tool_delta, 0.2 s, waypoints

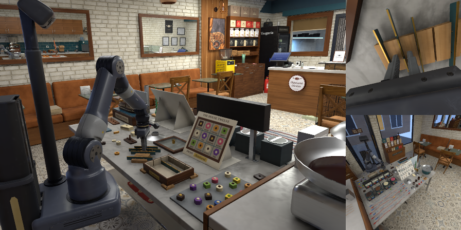R -175 527 1268, 0 100 0, -13 0 -99, 20. Base. Camera 561, -1 26 97, 100 3 0

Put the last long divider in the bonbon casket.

R500500503 B500499500
